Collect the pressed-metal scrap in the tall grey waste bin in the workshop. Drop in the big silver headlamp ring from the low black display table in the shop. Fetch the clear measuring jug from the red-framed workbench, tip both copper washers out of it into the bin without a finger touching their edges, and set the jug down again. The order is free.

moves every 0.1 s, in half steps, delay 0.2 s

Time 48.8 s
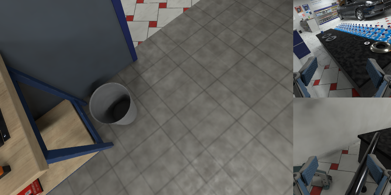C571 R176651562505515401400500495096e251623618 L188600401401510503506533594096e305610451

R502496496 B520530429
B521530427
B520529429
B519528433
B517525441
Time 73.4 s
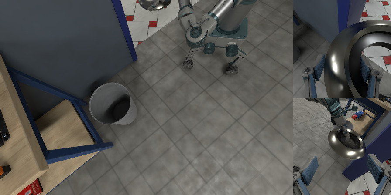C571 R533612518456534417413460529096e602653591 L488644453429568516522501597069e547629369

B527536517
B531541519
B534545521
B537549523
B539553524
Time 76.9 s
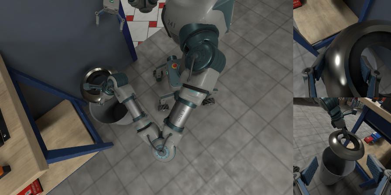C571 R440612377487534407408460498096e480653470 L417654299428569492489500599069e506632242

L477598475502504500500
L479596474502504498500
L483592480
L488586487502502500500
L495578495
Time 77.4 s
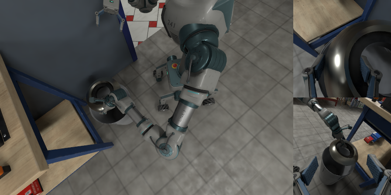C571 R440612377487534407408460498096e480653470 L410681292429571494492500600069e510639245

L502574498
L502568500
L502560504
L504544503
L504528503502500500517
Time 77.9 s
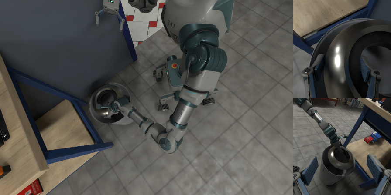C571 R440612377487534407408460498096e480653470 L408703290429570494492500600069e511646250

L502510502
hold
L502498500
hold
hold
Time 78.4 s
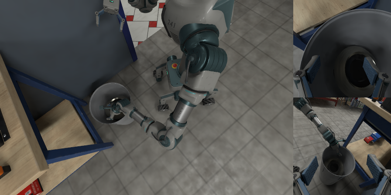C571 R440612377487534407408460498096e480653470 L408708290429571495492500600086e511648251

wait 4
L500496498
hold
hold
hold
L502482502
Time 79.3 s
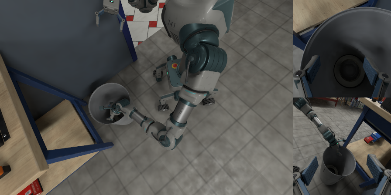C571 R440612377487534407408460498096e480653470 L408708290430571495492500600086e511647251

L502460502
L500430502498502500500
L501406506
L504388514500502502500
L505380522500502504503
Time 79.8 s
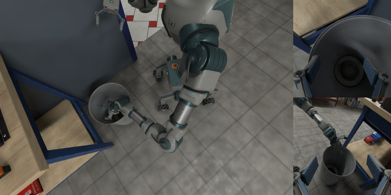C571 R440612377487534407408460498096e480653470 L408695291429571495493500600086e511642247

L505378528499504506500
L506380536499504506503
L509382537501504506500
L509380539501506506500
L507382539499506506500
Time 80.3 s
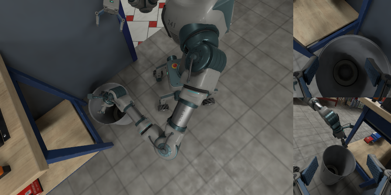C571 R440612377487534407408460498096e480653470 L410664298426567497496500600091e507633243

L507380541499506506504
L507386537501504506500
L508398533501504506500
L505424526
L504452516500502502500e477496513
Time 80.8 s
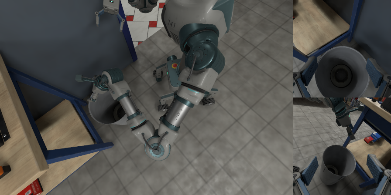C571 R440612377487534407408460498096e480653470 L412635308422563500501500600095e496626245

L503474508500502502500
hold
hold
hold
R502494500 L500494502
R502484500e501482506 L502484502e500486502
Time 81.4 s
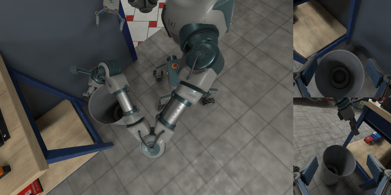C571 R440612377487534407408460498096e480653470 L413629310421562501502500600095e494625246

R504474500500500502500e504466514 L502472500500500502500e504470500
R506462501e508454515 L504458500e506458499
R504458502e507450511 L504456502e506452503
R502448502e505442509 L502448502500500502500e506446503
R502440502e501438508 L502440502e504442503
